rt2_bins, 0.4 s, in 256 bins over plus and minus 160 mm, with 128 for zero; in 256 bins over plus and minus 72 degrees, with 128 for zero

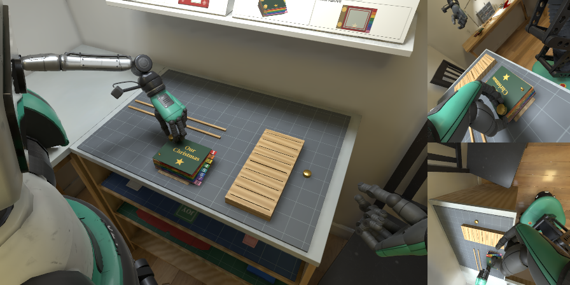R 500 -152 237, 18 97 -13, 1 -13 -99, 6, tips 15 32 124, 15 63 126, 7 44 74, -10 40 66, -21 39 60. L 380 364 71, -1 1 -100, -18 98 1, 28, tips 15 -25 124, 23 -68 126, 6 -68 125, -10 -40 65, -21 -39 59. Base. Camera 142 -237 667, 38 59 -71, 81 -59 -6

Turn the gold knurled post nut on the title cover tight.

0 128 128 128 128 128 128 238 128 128 128 128 128 128 128 128 128 128 128 128 128 128 128 127 129 127 128 128 194 183 128 128 128 129 130 127 128 128 128 128 128 128 128 128 128 128 128 128
